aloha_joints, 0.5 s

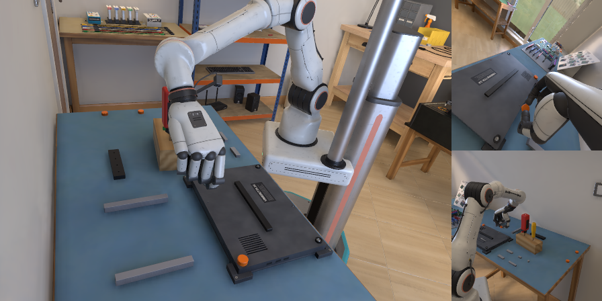R joints -48 28 82 17 81 -118, 360 537 872, 0 -1 -100, -62 79 0, 6, tips 25 47 154, 26 85 156, 9 63 92, -14 60 81, -31 59 74. Torso joints 356. Base. Camera 294 1148 1345, 3 -85 -52, -99 -11 13
[-0.840, 0.487, 1.439, 0.289, 1.410, -2.057, 0.04, 0.025, 0.047, 0.154, 0.026, 0.085, 0.156, 0.009, 0.063, 0.092, -0.014, 0.060, 0.081, -0.031, 0.059, 0.074, 0.356, 0.000, 0.000, 0.000]

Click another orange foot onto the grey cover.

[-1.046, 0.313, 1.722, 0.464, 1.021, -1.713, 0.00, 0.025, 0.050, 0.153, 0.026, 0.082, 0.155, 0.009, 0.064, 0.092, -0.014, 0.060, 0.081, -0.030, 0.058, 0.075, 0.356, 0.000, 0.000, 0.000]
